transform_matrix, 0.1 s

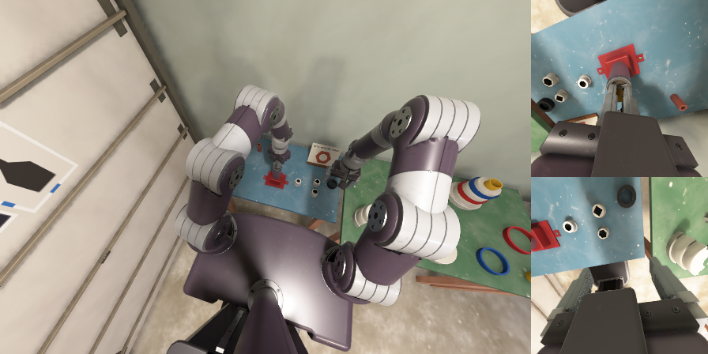R 413 -184 909, 0 0 -100, 0 -100 0, 94. L 463 87 855, -2 0 -100, 48 88 0, 12. Base. Head 16 62. Camera 5 17 1592, 45 13 -88, 27 -96 0
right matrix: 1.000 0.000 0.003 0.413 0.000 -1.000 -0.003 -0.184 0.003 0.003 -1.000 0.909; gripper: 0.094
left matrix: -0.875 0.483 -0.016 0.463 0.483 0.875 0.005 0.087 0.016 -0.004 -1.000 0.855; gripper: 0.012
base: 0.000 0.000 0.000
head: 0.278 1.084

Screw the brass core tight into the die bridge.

right matrix: 1.000 0.000 0.003 0.413 0.000 -1.000 -0.004 -0.184 0.003 0.004 -1.000 0.908
left matrix: -0.822 0.569 -0.012 0.463 0.569 0.822 0.008 0.087 0.014 0.000 -1.000 0.855; gripper: 0.000
head: 0.276 1.081
